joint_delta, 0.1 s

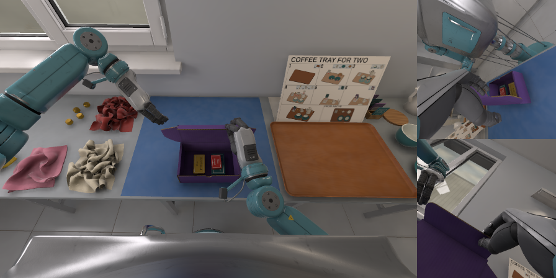R joints -3 24 -45 123 -81 -38 92, 420 -64 1027, 85 26 -45, 47 0 88, 0, tips 16 41 123, 21 52 126, 5 52 125. L joints 66 38 -56 79 109 -93 -116, 477 164 1033, 24 -36 -90, 82 58 -2, 57, tips 15 -11 124, 22 -82 125, 4 -82 125. Torso joints 382. Base. Head 0 56. Camera 113 1 1427, 56 0 -83, 0 -100 0

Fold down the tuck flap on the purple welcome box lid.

R546527425377239409751500t503530484i497475487m500490495 L501499500498500499499501t500500500i500500500m500500500 B500500500
